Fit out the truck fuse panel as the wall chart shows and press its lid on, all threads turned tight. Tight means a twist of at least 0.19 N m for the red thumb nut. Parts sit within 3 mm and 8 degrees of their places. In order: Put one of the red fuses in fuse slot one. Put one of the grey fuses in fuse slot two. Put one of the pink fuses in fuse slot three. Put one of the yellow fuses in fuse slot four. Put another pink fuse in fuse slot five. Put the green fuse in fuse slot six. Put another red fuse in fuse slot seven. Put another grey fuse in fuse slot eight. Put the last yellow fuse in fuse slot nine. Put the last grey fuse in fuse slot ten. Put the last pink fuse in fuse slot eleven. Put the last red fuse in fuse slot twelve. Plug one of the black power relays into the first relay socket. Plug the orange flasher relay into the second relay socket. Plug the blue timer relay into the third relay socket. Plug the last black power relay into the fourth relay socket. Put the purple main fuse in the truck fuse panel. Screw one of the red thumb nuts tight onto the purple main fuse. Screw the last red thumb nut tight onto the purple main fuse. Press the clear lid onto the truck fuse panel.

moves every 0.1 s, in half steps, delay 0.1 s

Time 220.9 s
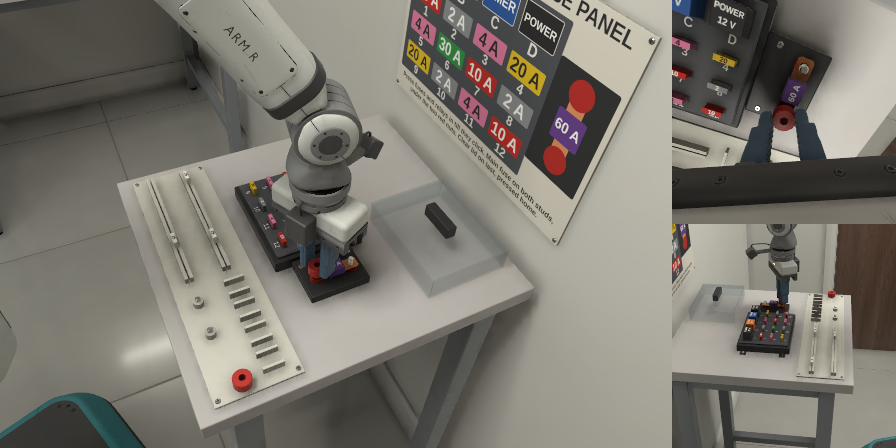C547 R500647369501600500564499423022e439518356

R500506500501628502500
R500506500502626499500
R500506500502626499500
R500506500501626502500
R500504500501628502500
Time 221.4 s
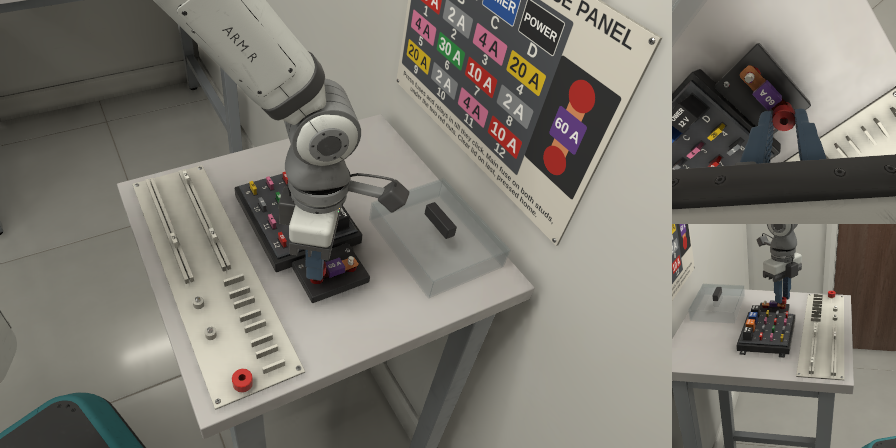C547 R500647369501600500461501408022e439518356

R500504500500628500500
R500504500500628500500
R500504500502626499500
R500504500502626499500
R500504500500628500500
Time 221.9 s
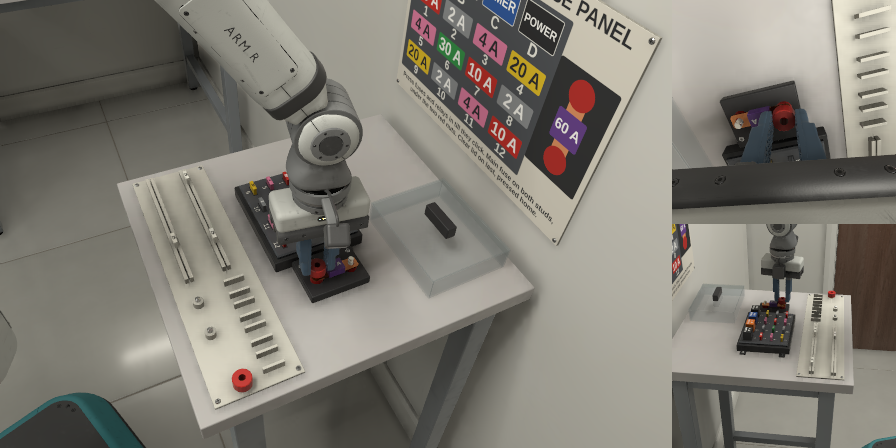C547 R500647369501600500400501492022e439518356

R500504500500628500500
R500504500500624500500
R500504500500608500500
R500504500500584500500
R500504500500550500500
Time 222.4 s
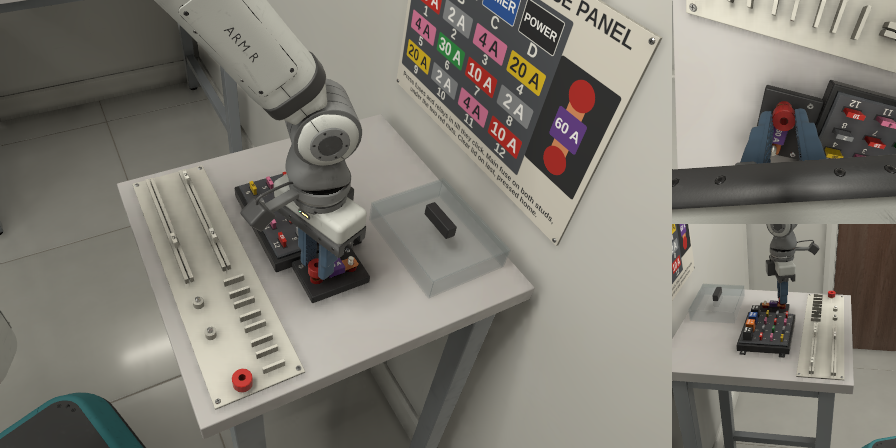C547 R500647369501600500441501580022e439518356

hold
hold
hold
R500500500
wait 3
R500502500500472500510
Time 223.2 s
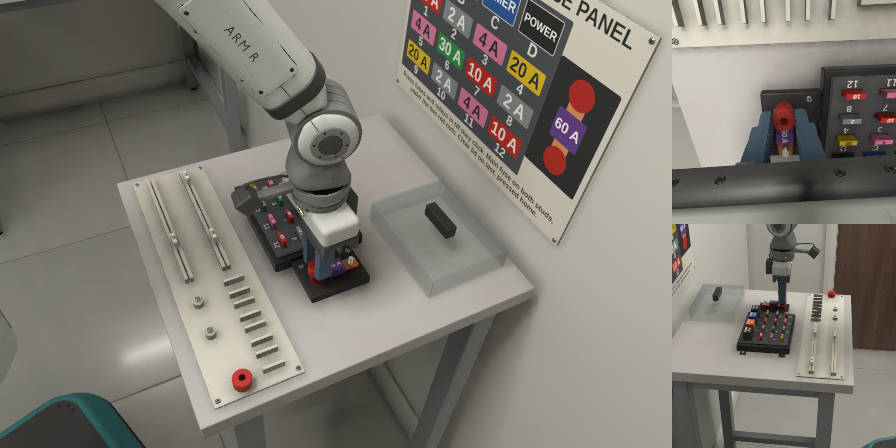C547 R500647369501600499453501588022e439518356

R500504500500440500500
R500504500500406500500
R500504500500386500500
R499500498500378500500
R499500498500376500500
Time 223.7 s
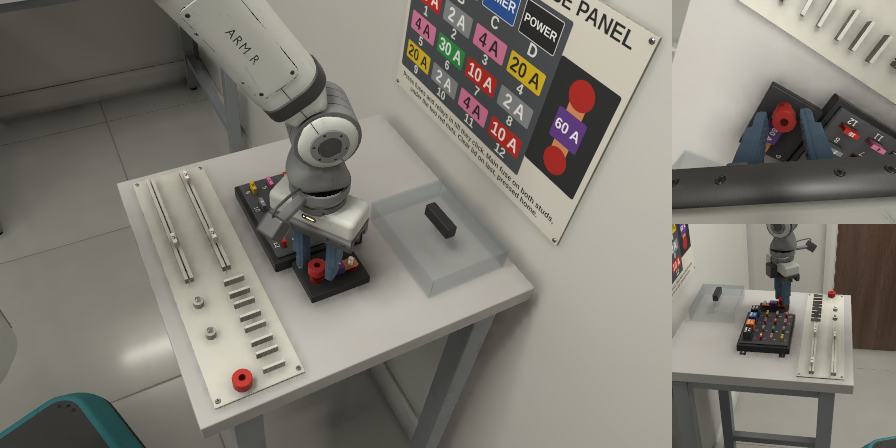C547 R500648369501600500404501529032e440518356

R500500500500374500500
R500500500500374500500
R500500500500374500500
R500500500500374500500
R500500500500374500500
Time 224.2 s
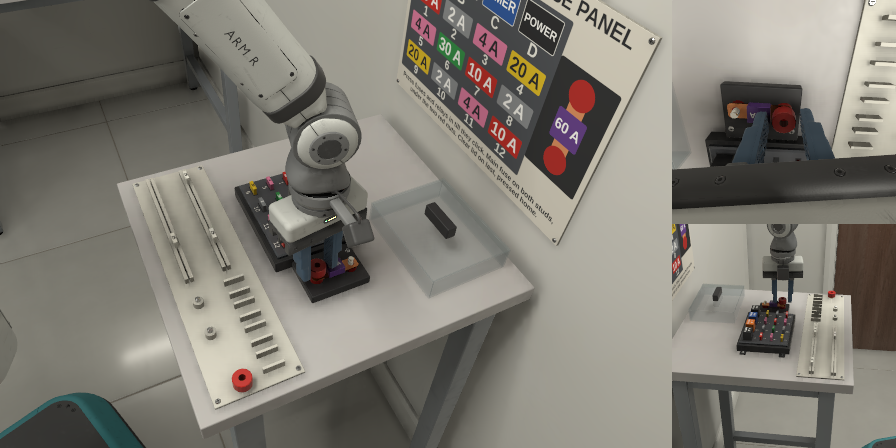C547 R500648369501600500431501428032e440518356

R500500500500376500500
R500500500500376500500
R500500500499374498500
R500500500499374498500
R500500500499374498500
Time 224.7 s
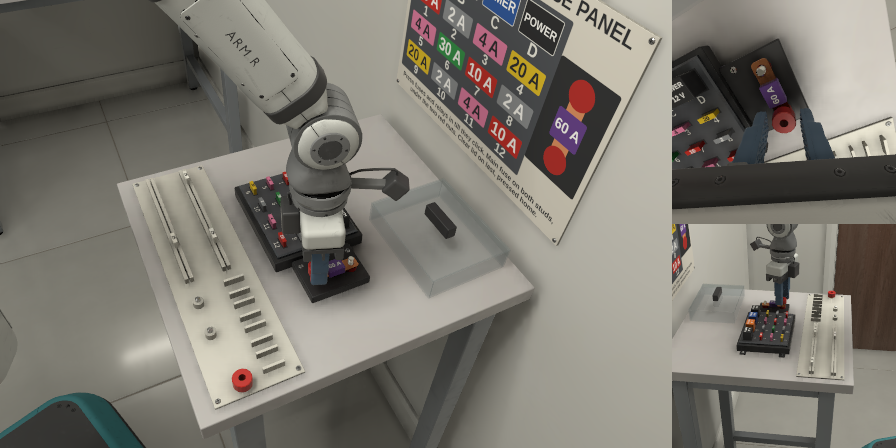C547 R500648369501600501532500405032e440518356

R500500500498376501500
R499500498498376501500
R500500500500374500500
R500500500500374500500
R500500500500374500500
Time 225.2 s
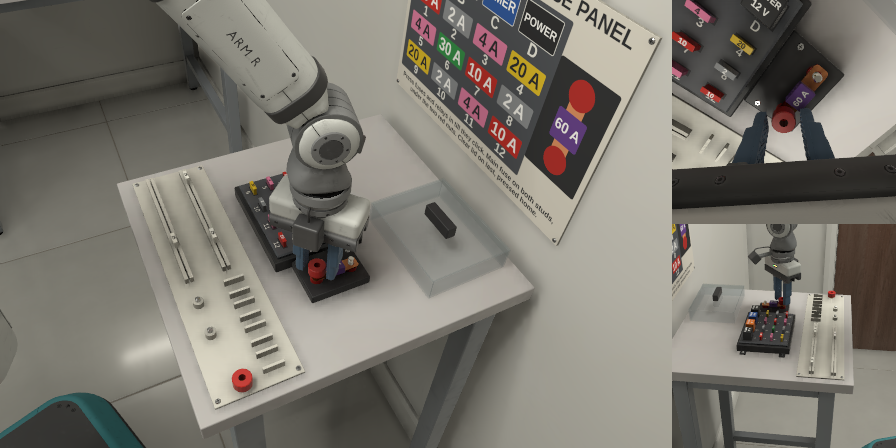C547 R500648369500600500599500484032e440518356

R500500500499374498500
R500500500499376498500
R500498500500376500500
R500498500500374500500
R499500498500378500500
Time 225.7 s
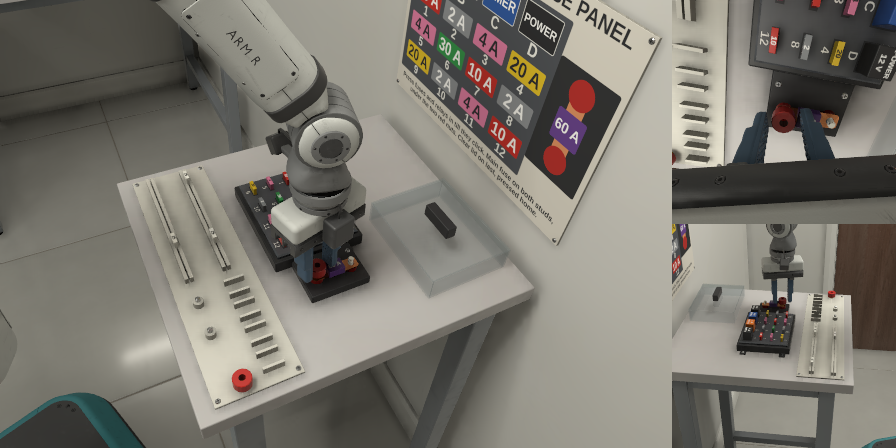C547 R500648369501600500560500580032e440518356

R499500498500394500500
R500500500500422500480
R500500500500480500500
R498500501500540500500
R500500500500588500500
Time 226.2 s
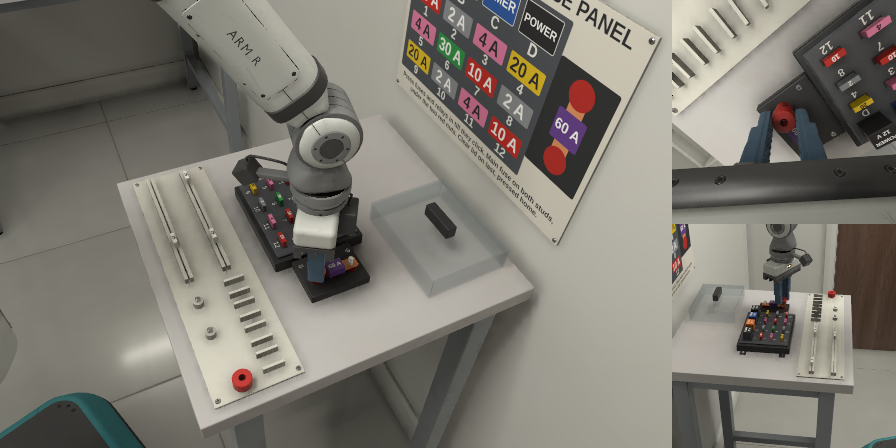C547 R500648369501600500522500597023e440518356

R500500500500614500500
R500500500500624500500
R500500500500626500500
R500500500500624500500
R500500500502624499500
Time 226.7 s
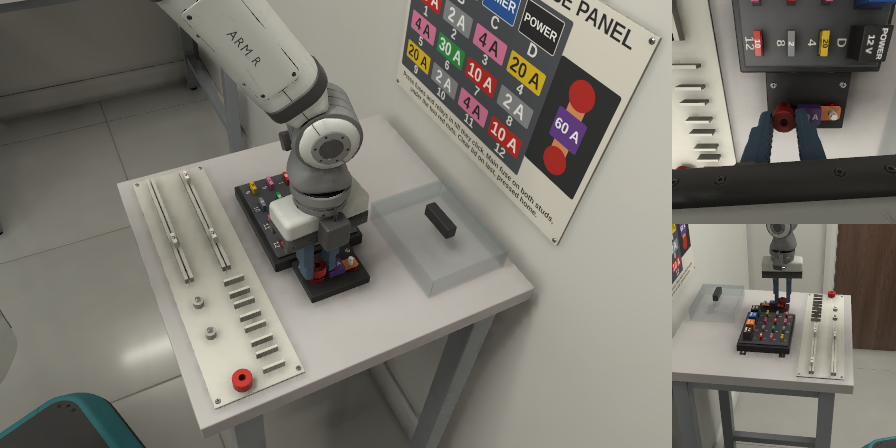C547 R500648369501600500595500530022e440518356

R500500500502626499500
R500500500500626500500
R500500500500626500500
R500500500500626500500
R500500500500626500500
